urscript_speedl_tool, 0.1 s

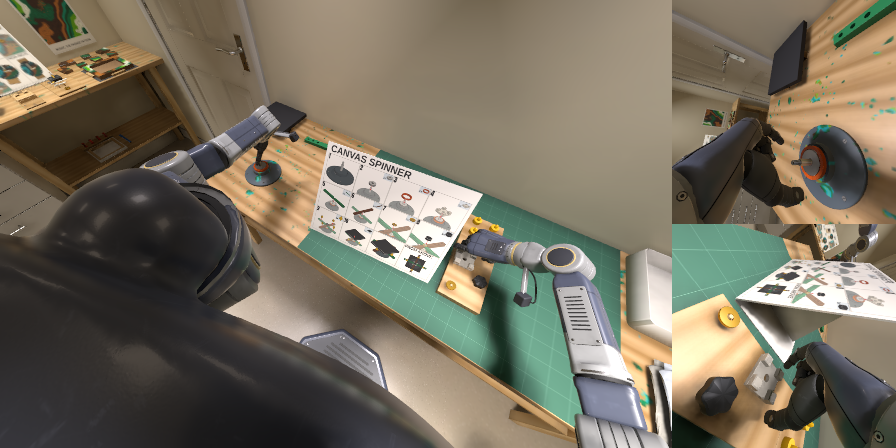R 413 627 297, 21 91 36, -87 0 49, 47, tips 15 4 124, 15 88 125, 6 44 74, -10 40 66, -22 39 60. L -300 576 684, -42 90 -8, 20 0 -98, 48, tips 15 -3 125, 15 -90 125, 6 -44 74, -10 -40 66, -21 -39 60. Base. Head 34 57. Camera 677, 0 84 54, 100 0 0

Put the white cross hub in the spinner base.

speedl(in_tool([0.014, 0.000, 0.032, 0.00, 0.00, 0.00]), a=5) # right
rq_move(131) # right
set_thumb([0.000, 0.000, 0.000]) # right
set_index([0.000, 0.000, 0.000]) # right
set_middle([0.000, 0.000, 0.000]) # right
set_ring([0.000, 0.000, 0.000]) # right
set_little([0.000, 0.000, 0.000]) # right
speedl(in_tool([0.000, 0.000, 0.000, 0.00, 0.00, 0.00]), a=5) # left
rq_move(128) # left
set_thumb([0.000, 0.000, 0.000]) # left
set_index([0.000, 0.000, 0.000]) # left
set_middle([0.000, 0.000, 0.000]) # left
set_ring([0.000, 0.000, 0.000]) # left
set_little([0.000, 0.000, 0.000]) # left
set_base([0.000, 0.000, 0.00])
set_head([0.00, 0.00])
